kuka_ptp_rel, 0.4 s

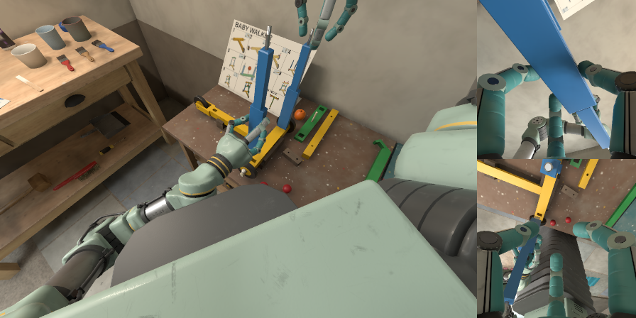R joints 127 57 -98 99 -121 141 -31, 428 -343 452, 0 0 -100, -93 -36 0, 47, tips 0 -33 147, 27 16 147, -27 16 147. L joints 35 11 -75 126 0 -50 -30, 380 -202 271, 50 -86 0, 86 50 1, 47, tips 0 37 147, 24 -16 145, -23 -16 145. Torso joints 389. Base. Camera 89 -27 648, 48 -19 -86, -37 -93 0

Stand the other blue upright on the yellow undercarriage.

R: PTP_REL {A1 2.11, A2 0.14, A3 -6.57, A4 -15.38, A5 -7.18, A6 4.10, A7 7.83}
R: GRIP(62.6)
L: PTP_REL {A1 -2.60, A2 0.64, A3 -0.35, A4 -2.62, A5 -4.37, A6 4.61, A7 -0.41}
L: GRIP(31.6)
